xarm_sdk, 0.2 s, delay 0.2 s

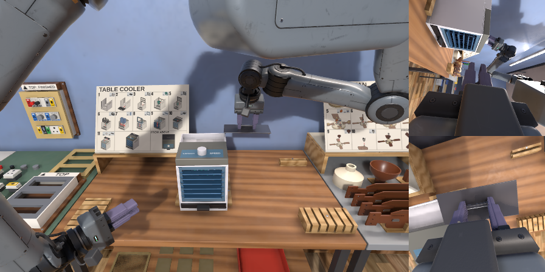R 358 -142 269, 30 -16 -94, -46 -89 1, 43. L 202 299 169, 38 -92 7, -2 7 100, 11. Base. Camera -309 277 608, 84 -32 -44, -36 -93 -3
right.set_servo_cartesian([357.7, -141.5, 269.5, 179.7, -20.2, -27.3])
right.set_gripper_position(388)
left.set_servo_cartesian([202.1, 298.7, 169.1, 86.1, 0.5, 22.3])
left.set_gripper_position(99)
base.move(0.0, 0.0, 0.0)

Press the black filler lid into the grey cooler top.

right.set_servo_cartesian([394.7, -51.0, 277.3, 179.9, -20.0, -25.6])
right.set_gripper_position(275)
left.set_servo_cartesian([202.4, 298.7, 169.2, 86.1, 0.5, 22.3])
base.move(0.1, -0.1, 0.0)
